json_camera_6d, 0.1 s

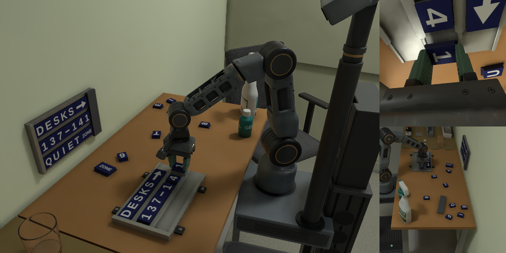R -35 128 1081, 0 87 49, -93 -18 32, 40. Base. Camera 690, 0 -87 -49
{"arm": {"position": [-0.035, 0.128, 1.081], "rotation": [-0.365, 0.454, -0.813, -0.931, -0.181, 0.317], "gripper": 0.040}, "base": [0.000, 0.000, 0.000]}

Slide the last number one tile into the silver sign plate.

{"arm": {"position": [-0.036, 0.131, 1.083], "rotation": [-0.373, 0.452, -0.810, -0.928, -0.185, 0.324], "gripper": 0.030}, "base": [0.000, 0.000, 0.000]}
